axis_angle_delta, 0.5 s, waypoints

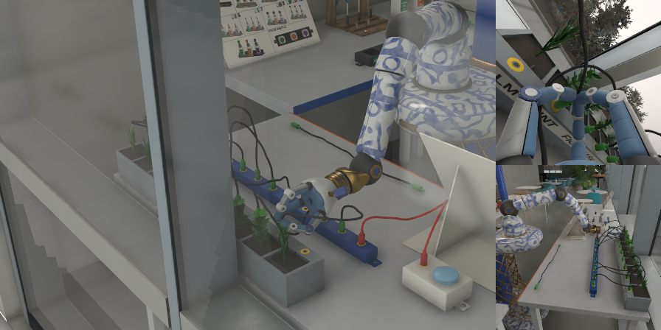R 792 210 122, 99 -1 -13, 6 -87 50, 0, tips 0 -12 133, 1 2 133, -8 5 132. Base. Camera 1644 1354 1013, -50 -73 -47, -81 59 -5

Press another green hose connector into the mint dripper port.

position: 0.0 -0.2 -0.9; rotation: -0.78 0.63 0.01 0.4; gripper: 1.9; thumb: 0.0 2.1 -1.7; index: -2.4 -1.6 -3.0; middle: 2.2 -1.3 -2.5
base: 0.0 0.0 0.0
